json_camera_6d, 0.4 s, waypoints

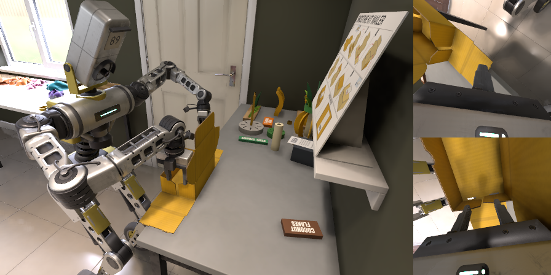R -101 142 805, 0 82 57, 94 20 -28, 52. L -23 -1 1142, -5 99 -10, 3 10 99, 0. Base. Camera 1407, 2 -88 -47
{"right": {"position": [-0.101, 0.142, 0.805], "rotation": [0.342, -0.535, 0.773, 0.940, 0.195, -0.280], "gripper": 0.052}, "left": {"position": [-0.023, -0.001, 1.142], "rotation": [-0.998, -0.044, 0.039, 0.034, 0.098, 0.995], "gripper": 0.000}, "base": [0.000, 0.000, 0.000]}

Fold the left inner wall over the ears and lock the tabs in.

{"right": {"position": [-0.102, 0.150, 0.809], "rotation": [0.345, -0.528, 0.776, 0.939, 0.204, -0.278], "gripper": 0.053}, "left": {"position": [-0.019, 0.053, 1.177], "rotation": [-0.959, -0.032, 0.282, 0.274, 0.146, 0.950], "gripper": 0.000}, "base": [0.000, 0.000, 0.000]}
